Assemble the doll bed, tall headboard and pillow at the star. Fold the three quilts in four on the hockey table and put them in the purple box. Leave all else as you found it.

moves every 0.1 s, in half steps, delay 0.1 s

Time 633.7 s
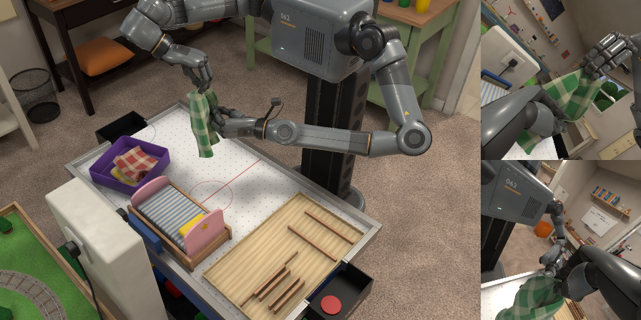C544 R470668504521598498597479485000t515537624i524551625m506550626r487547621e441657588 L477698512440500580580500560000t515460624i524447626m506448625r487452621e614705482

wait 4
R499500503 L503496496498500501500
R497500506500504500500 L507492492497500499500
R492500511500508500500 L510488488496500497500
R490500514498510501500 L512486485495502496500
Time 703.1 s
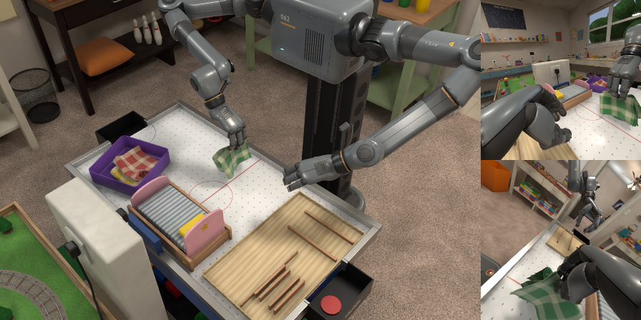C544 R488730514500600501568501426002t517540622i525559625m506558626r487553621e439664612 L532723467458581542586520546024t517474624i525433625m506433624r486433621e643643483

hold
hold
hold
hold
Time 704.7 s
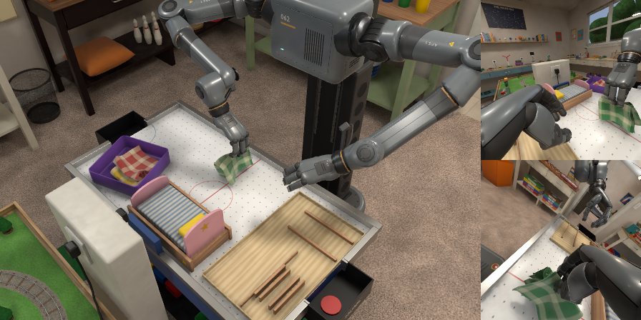C544 R490737512494600507568510427002t517540622i525559625m506558626r487553621e440668605 L532723467458581542586520546024t517474624i525433625m506433624r486433621e643643483

R519526481509500509500
R520524478509500509500
R522520477509500509500
R524518476508498507500
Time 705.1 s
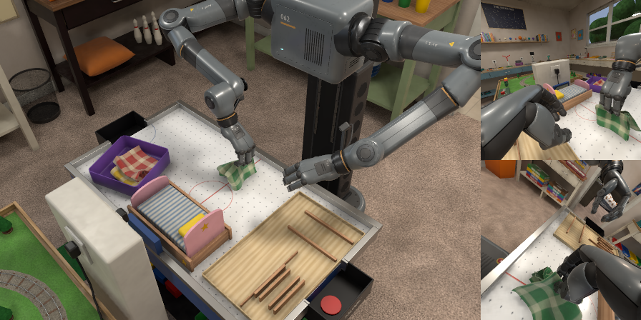C544 R494743509487598515567520428002t517540622i525559625m506558625r487553621e442672595 L532723467458581542586520546024t517474624i525433625m506433624r486433621e643643483

R524518476508500507500e514504450
R522518477508500507500
R521518476505500506500
R521520476505500504500
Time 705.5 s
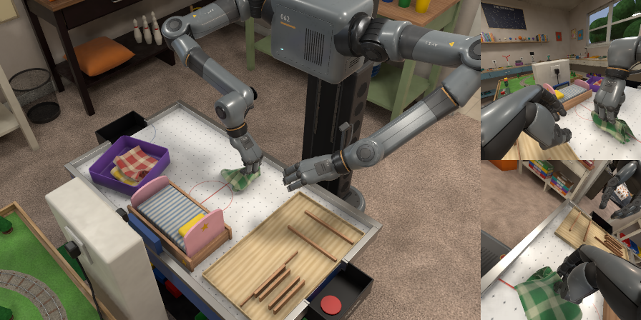C544 R499747504481596521565528430002t517540622i525559625m506558625r487553621e445673584 L532723467458581542586520546024t517474624i525433625m506433624r486433621e643643483

R522520477505500504500
R522518477503500505500r500498500
R522518477503500505500
R522520477504500503500
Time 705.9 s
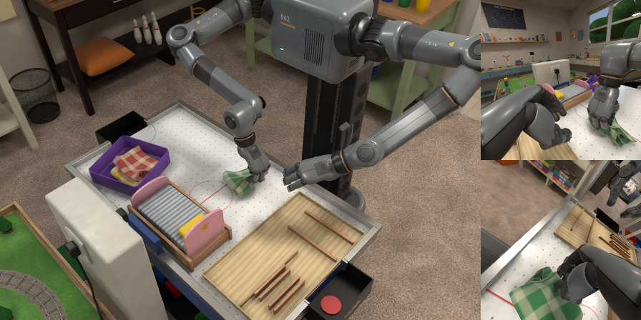C544 R503752499478594524564533431002t517540622i525559625m506558625r487553621e450676575 L532723467459581542586520546024t517474624i525433625m506433624r486433621e643643483

R522520477504500503500r500499499
R522520477504500503500
R518516479502500504500
R516512483502500504500
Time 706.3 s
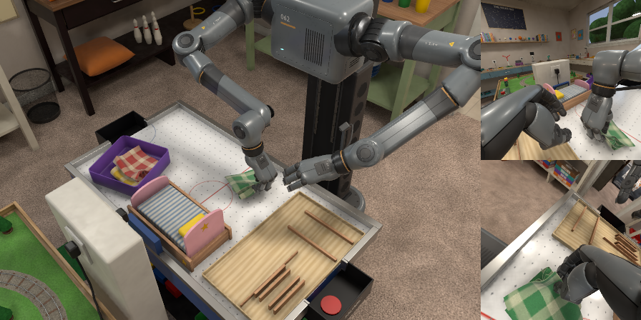C544 R508756494476593527563537432002t517539622i525559625m506558625r487552621e455679568 L532723467459581542586520546024t517474624i525433625m506433624r486433621e643643483

R511510487
R507508492501500502500
hold
R502500499
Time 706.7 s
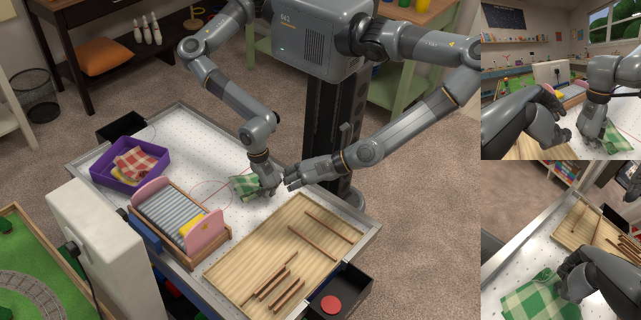C544 R510758491474592528563539432002t517539622i525559625m506558625r487552621e459680564 L532723467458581542586520546024t517474624i525433625m506433624r486433621e643643483

hold
hold
R496496505
R493492508
R489486513499500498500
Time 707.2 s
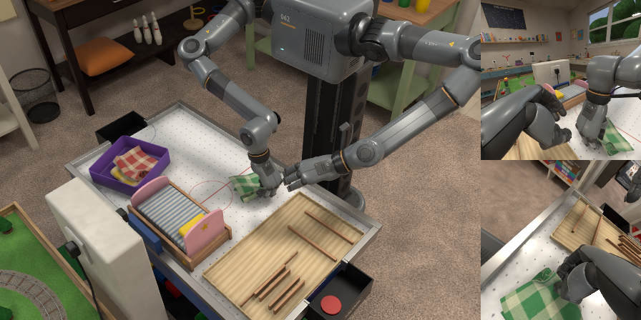C544 R510758491474592528563539432002t517539622i525559625m506558625r487552621e459680564 L532723467458581542586521546024t517474624i525433625m506433624r486433621e643643483

R486482516
R481478519499500498500
R480472522498500496500
R478470523498500496500
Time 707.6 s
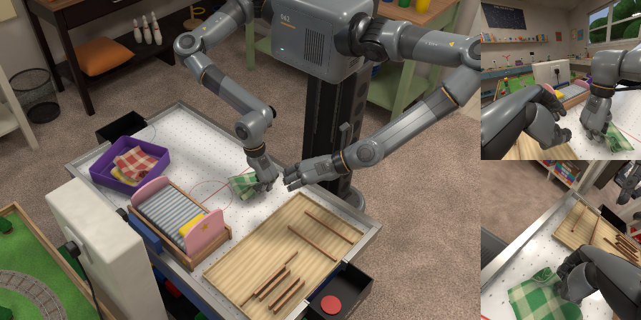C544 R507754494475593527563537432002t517539622i525559625m506558625r487552621e455678568 L532723467458581542586521546024t517474624i525433625m506433624r486433621e643643483

R478472523497500499500
R480470522497502499500
R480468522498504496500e477476530
R479468520498508496500
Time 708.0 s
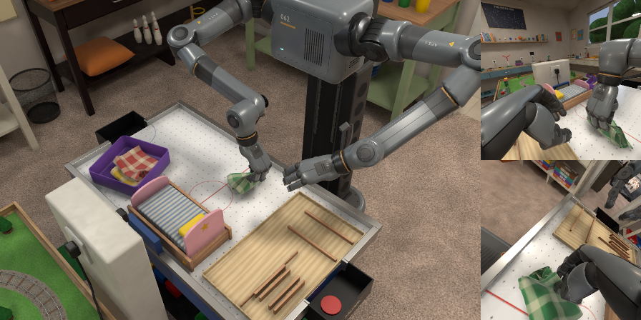C544 R503748499476594525563535431002t517539622i525559625m506558625r487552621e449675575 L532723467458581542586521546024t517474624i525433625m506433624r486433621e643643483

R479468520496512497500
R479470520496514497500
R479468520496514497500
R479468520496512497500
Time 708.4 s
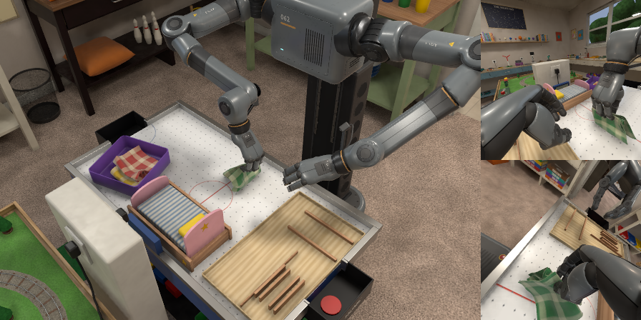C544 R498741503481595524558531425002t517540622i525559625m506558625r487552621e445671583 L532723467458581542586520546024t517474624i525433625m506433624r486433621e643643483

R478468518496514497500
R478468518496514497500
R478466518496514497500
R480466517496514497500
